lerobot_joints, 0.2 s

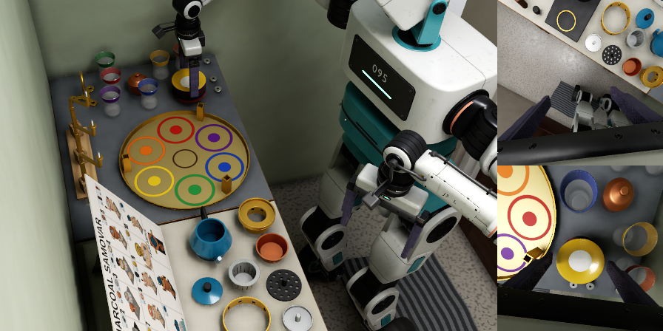R joints 91 95 -110 99 87 -71 19, 327 -548 68, 0 0 -100, -24 -97 0, 116. L joints 106 66 -87 136 107 -97 98, 300 240 259, 0 0 -100, 43 -90 0, 128. Torso joints 388. Base. Camera 957 722 1352, -36 -53 -76, -86 51 5
{"right_j1.pos": 91.2, "right_j2.pos": 94.6, "right_j3.pos": -110.5, "right_j4.pos": 99.1, "right_j5.pos": 86.6, "right_j6.pos": -71.0, "right_j7.pos": 18.9, "right_grip.pos": 91, "left_j1.pos": 106.0, "left_j2.pos": 65.8, "left_j3.pos": -87.0, "left_j4.pos": 136.4, "left_j5.pos": 107.3, "left_j6.pos": -97.3, "left_j7.pos": 97.5, "left_grip.pos": 100, "t1.pos": 388.2, "forward.pos": 0.0, "left.pos": 0.0, "turn_left.pos": 0.0}

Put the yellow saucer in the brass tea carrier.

{"right_j1.pos": 91.2, "right_j2.pos": 94.6, "right_j3.pos": -110.5, "right_j4.pos": 99.0, "right_j5.pos": 86.6, "right_j6.pos": -71.0, "right_j7.pos": 18.9, "right_grip.pos": 72, "left_j1.pos": 106.0, "left_j2.pos": 65.8, "left_j3.pos": -87.0, "left_j4.pos": 136.4, "left_j5.pos": 107.3, "left_j6.pos": -97.3, "left_j7.pos": 97.5, "left_grip.pos": 100, "t1.pos": 388.2, "forward.pos": 0.0, "left.pos": 0.0, "turn_left.pos": 0.0}
